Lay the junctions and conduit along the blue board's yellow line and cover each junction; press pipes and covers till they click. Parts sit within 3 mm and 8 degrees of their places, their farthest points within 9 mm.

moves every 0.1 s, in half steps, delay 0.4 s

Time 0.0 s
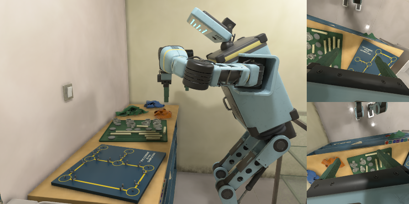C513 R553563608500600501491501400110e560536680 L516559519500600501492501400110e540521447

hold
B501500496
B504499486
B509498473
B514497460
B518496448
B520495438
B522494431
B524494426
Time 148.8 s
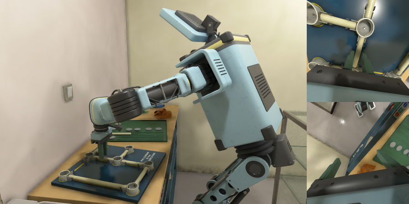C513 R571563620500600500422500437110e637528654 L439620489500600500470500405023e476543425

hold
L500504500
L500514500
L500524500
L500528500
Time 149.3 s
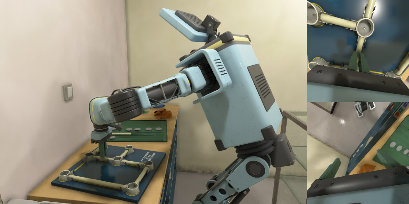C513 R571563620500600500422500437110e637528654 L439620489500600500470500405007e476543425

L501538498
L501540498
L501536498
L501522498
L501508498
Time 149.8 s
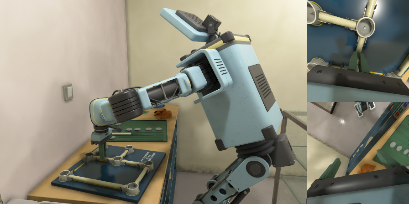C513 R571563620500600500422500437110e637528654 L439621489499600500470500405007e476544426

L503502499
L501500498
L500498500
hold
hold
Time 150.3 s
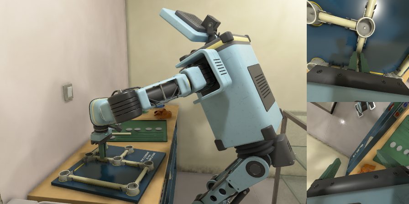C513 R571563620501600500422500437110e637529654 L439621489500600500470500405007e476544426

hold
L502500501500500500515
hold
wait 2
L500496500e498490499
L500486500
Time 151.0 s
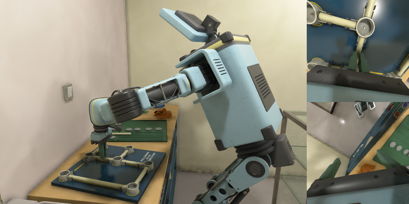C513 R571563620500600500422500437110e637528654 L439621489500600500470500405011e476544425

L498474499
L500468500
L501470519
L504478550500496500500
L506488582500494500500
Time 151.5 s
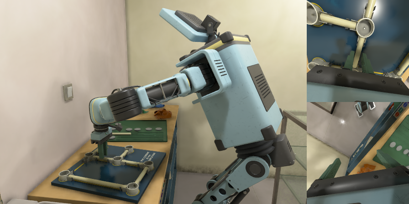C513 R571563620500600500422500437110e637528654 L439620489500600500470500405022e476542425

L506494602500492500500
L508498608500492500500
L510500609500490500500
L510500609502490501500
L509500611502490501500
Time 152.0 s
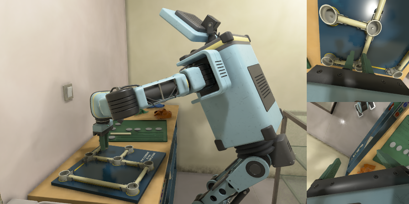C513 R571563620500600500422500437110e637528654 L440613499500600500472500404022e473543431

L509502611500490500500
L509502611500488500500e490506602
L508500608499488502500
L508498608501490503500
L510502609502492501500
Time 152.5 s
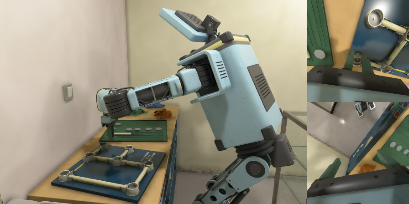C513 R571563620500600500422500437110e637528654 L443613528500600500481500402022e466549455

L508508608500492500500
L508516599500492500500
L506526582502492501500
L503532555
L503530527
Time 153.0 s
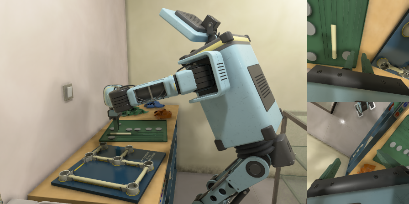C513 R571563620500600500422500437110e637528654 L445613558500600500490500400022e466551484

L500520509500498500500
hold
hold
hold
L500504504
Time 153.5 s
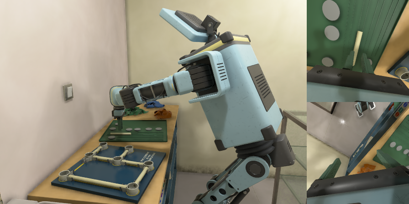C513 R571563620500600500422500437110e637528654 L447619576500600500495500400022e474553505

L501508507
L501508507
L500510504
L499520502
L500528500502502501500
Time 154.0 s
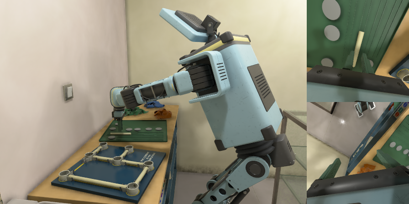C513 R571563620500600500422500437110e637528654 L447621577500600500497500400022e474553506

L500526500
L500516500
L500508500
hold
hold
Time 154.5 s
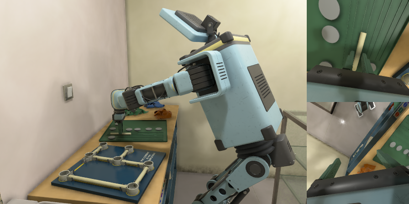C513 R571563620500600500422500437110e637528654 L447626578500600500496500400022e476555508

L500500500500500500484
hold
hold
hold
hold
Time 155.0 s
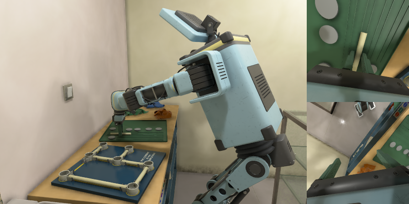C513 R571563620500600500422500437110e637528654 L447628578500600501496501400022e477556508

hold
L500486500
L501470498500498500500
L496452486500488500500
L490442469498478499500
L480450438498470499500
L472468411500466500500
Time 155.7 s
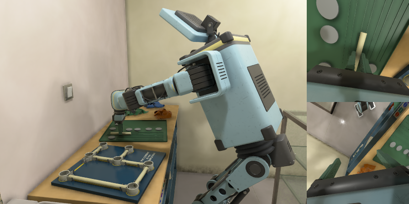C513 R571563620500600500422500437110e637529654 L447626578500600501496501400015e476556508

L470484395500464500500
L469494393500464500500
L468500394500464500500
L468502394498464499500
L470500395498466499500
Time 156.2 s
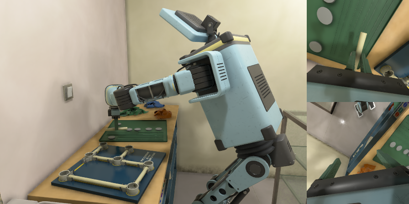C513 R571563620500600500422500437110e637528654 L442614563500600500520500402015e468551493

L468500394500466500500
L468500394500464500500
L468500394500464500500
L468500394500464500500
L468500394500464500500
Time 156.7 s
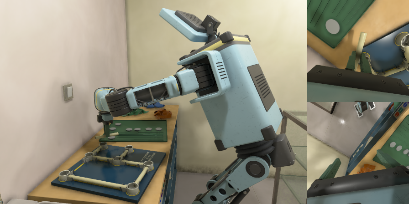C513 R571563620500600500422500437110e637528654 L433614534500600500551500414015e465550467

L469500393500464500500
L469500393498464499500
L470500395498464499500
L470504398499466502500
L472506408499470502500
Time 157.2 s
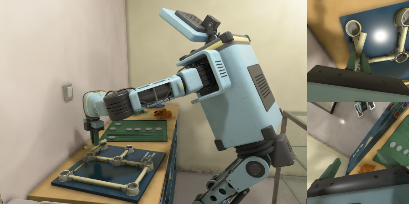C513 R571563620500600500422500437110e637528654 L424614506500600500577500436015e468548445

L476508424500474500500
L485512450500482500500
L492514473500490500500
L497508489
L499502497499498502500
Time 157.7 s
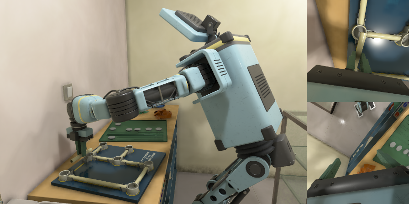C513 R571563620500600500422500437110e637528654 L416615479500600500593500462015e473545431

hold
L500500500500500500500
hold
hold
L498504503
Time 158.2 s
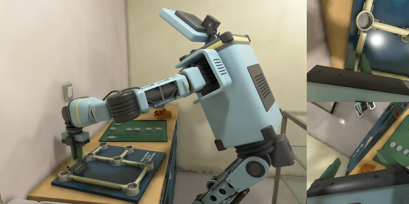C513 R571563620500600500422500437110e637528654 L414617474500600500595500469015e475545428

L497508505
L498516503
L500522500
L500526500
L500524500
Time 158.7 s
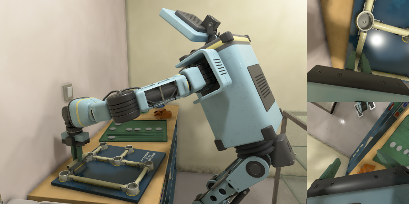C513 R571563620500600500422500437110e637528654 L414617474500600500595500469015e475545429

L500518500
L500510500500500500510
L500504500500500500508
hold
hold
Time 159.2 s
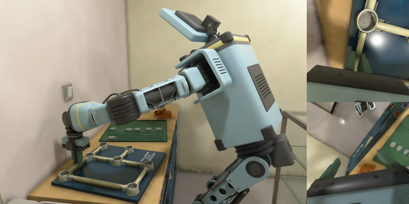C513 R571563620500600500422500437110e637528654 L414623475500600500595500469015e474547431

L500496500
L500484500
L500472500
L500478500
hold
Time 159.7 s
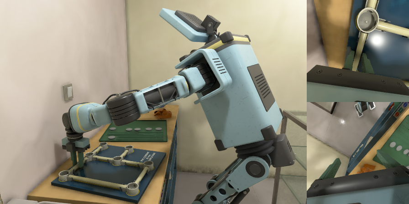C513 R571563620500600500422500437110e637528654 L414624474500600500595500469023e474548431

hold
L500502500500500500486
hold
L500500500
hold
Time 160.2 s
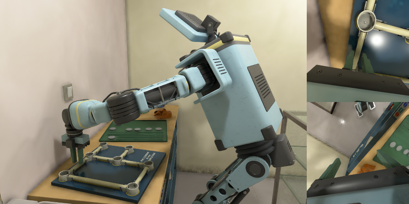C513 R571563620500600500422500437110e637528654 L414620474500600500595500469023e474546430

L500502500
L500514500
L500526500
L500530500
L500538500
L501540498
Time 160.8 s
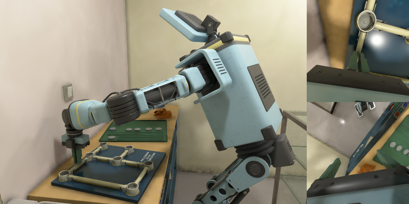C513 R571563620500600500422500437110e637528654 L414620474500600500595500469007e474546430

L501538498
L501522498
L501506498
L500500500
L500498500
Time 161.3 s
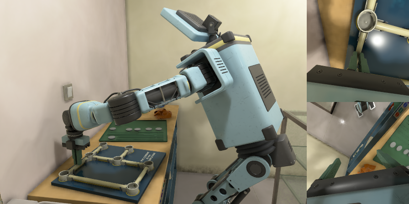C513 R572563620500600500422500437110e637528654 L414622475499600501595501469007e474547431

hold
L500498500
hold
hold
L500500500500500500515
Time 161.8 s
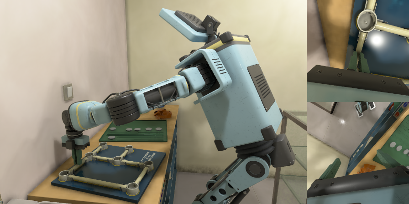C513 R571563620501600500422500437110e637529654 L414621475500600500595500469008e474547430

hold
hold
hold
L500494500
L500486500
L500476500
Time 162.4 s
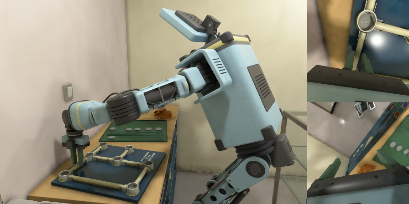C513 R571563620500600500422500437110e637528654 L414621474500600500595500469022e474547430

L500468500
L504468518500502500529
L512478553500506500500e487492518
L519490584500510500500
L521496604500512500500
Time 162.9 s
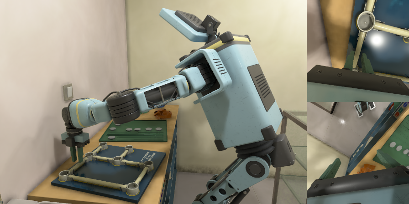C513 R571563620500600500422500437110e637528654 L414617474500600500595500469022e474546429

L525498611500512500500
L526500612500512500500
L525500611500514500500
L524500612501516498500
L524502612500516500500
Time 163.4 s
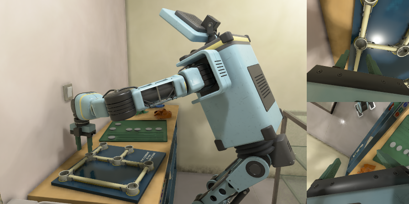C513 R571563620500600500422500437110e637529654 L418613493500600500593500462051e471545436

L525502611500516500500
L526500612500514500500
L525500611500514500500
L525502611500514500500
L525504611500514500500
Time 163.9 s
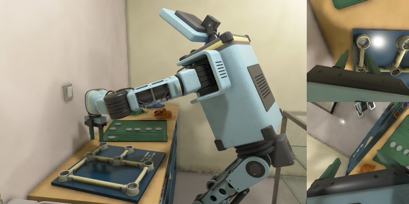C513 R571563620500600500422500437110e637529654 L425613523500600500586500450051e466550455

L523514601500512500500
L520524587502510501500
L514530561502508501500
L507528532
L501520510
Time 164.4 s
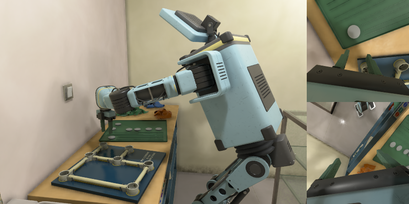C513 R571563620500600500422500437110e637529654 L432614553500600499579499439051e466552481

L500510500
hold
hold
hold
L498504503
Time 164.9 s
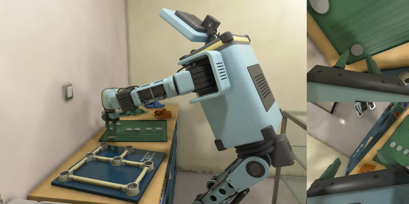C513 R571563620500600500422500437110e637529654 L435620564500600500576500435051e470554496

L497508505
L499510506
L499512502
L500520500
L500526500
L500524500
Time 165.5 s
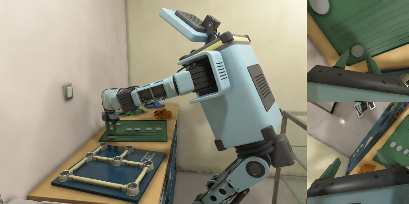C513 R571563620500600500422500437110e637529654 L435621565500600500576500435051e471554497

L500516500
hold
hold
L500500500500500500479
hold
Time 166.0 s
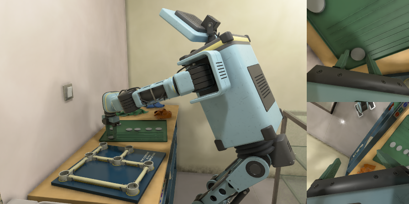C513 R571563620500600500422500437110e637529654 L435627565500600500576500435051e472556499

hold
hold
hold
hold
L499486502
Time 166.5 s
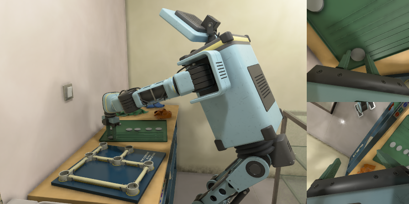C513 R571563620500600500422500437110e637529654 L435627565500600500576500435042e473557499

L500472500
L499452490
L494442474
L487446446
L481460420
L477478402
L476490397
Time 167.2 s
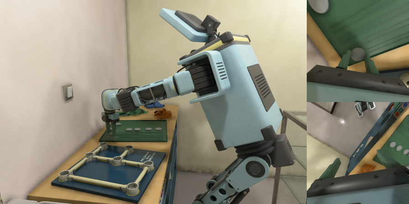C513 R571563620500600500422500437110e637529654 L435621564500600500576500435042e471554497

L477500395
L477500395
L476500397
L474500396
L474500396
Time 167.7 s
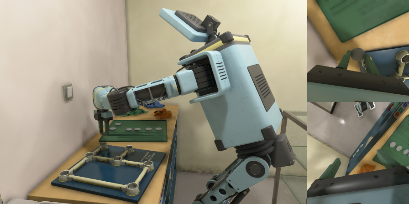C513 R571563620500600500422500437110e637529654 L429612540500600500576500435042e465551475

L476500397
L476500397
L476500397
L477500395
L476500397
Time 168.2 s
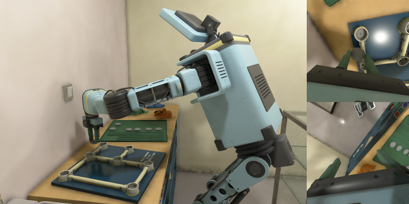C513 R571563620500600500422500437110e637529654 L422612515500600500576500435042e466549452

L476500397
L476500397
L476500397
L478502400
L480506410
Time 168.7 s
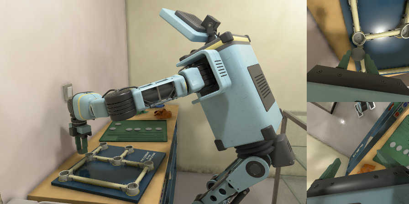C513 R571563620500600500422500437110e637529654 L415612484500600500576500435042e471545435

L484510427
L490514453
L494514474
L496508491
hold
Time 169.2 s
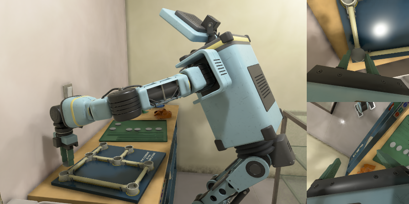C513 R571563620500600500422500437110e637529654 L409613458500600500576501435042e476542425

hold
hold
L499506502
L496514502
L497518501
L500516500
